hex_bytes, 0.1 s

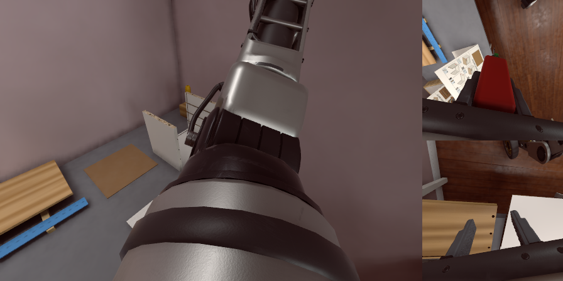R 50 490 388, -13 99 -5, -36 -9 -93, 60. L -336 120 -96, -16 99 -5, 34 0 -94, 42. Base. Head -80 39. Camera 1351, 0 63 78, 100 0 0

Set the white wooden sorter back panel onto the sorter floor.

7967FD83D7DB82A6A6744800800800800800800B63800800800800800
